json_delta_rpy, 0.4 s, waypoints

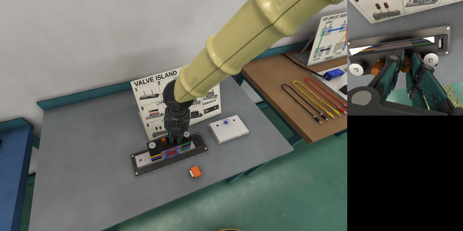R 667 -274 999, 1 1 -100, -89 -46 -1, 16. Base. Camera 527 -21 1544, 30 -49 -82, -85 -53 2

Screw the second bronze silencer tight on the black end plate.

{"arm": {"position": {"x": -1.1, "y": 1.3, "z": -1.3}, "rotation": {"roll": -0.2, "pitch": 0.8, "yaw": -54.8}, "grip": 0.00}, "base": {"forward": -0.1, "left": 0.0, "turn_left": 0.0}}
